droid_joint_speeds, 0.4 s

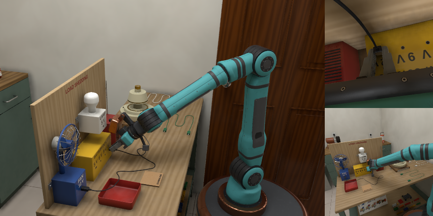R joints -33 -1 120 -51 30 71, 673 294 59, 72 0 -69, 0 100 0, 15. Camera 240 1446 792, 17 -90 -40, -98 -20 3

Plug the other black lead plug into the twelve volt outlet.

[0.00, 0.00, 0.00, 0.01, 0.00, -0.02, 0.68]
